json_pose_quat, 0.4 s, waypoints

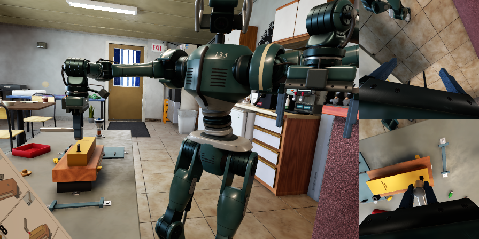R 493 -238 188, -1 1 -100, 62 78 0, 26. L 328 392 301, 0 0 -100, 0 100 0, 110. Base. Camera 843 443 373, -78 -60 -17, -61 79 7
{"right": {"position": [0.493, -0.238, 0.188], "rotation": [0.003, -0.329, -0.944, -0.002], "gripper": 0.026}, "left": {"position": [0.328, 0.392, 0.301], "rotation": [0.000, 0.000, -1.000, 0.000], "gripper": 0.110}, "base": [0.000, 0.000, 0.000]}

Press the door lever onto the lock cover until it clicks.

{"right": {"position": [0.498, -0.232, 0.185], "rotation": [0.006, -0.332, -0.943, -0.002], "gripper": 0.000}, "left": {"position": [0.327, 0.392, 0.302]}}
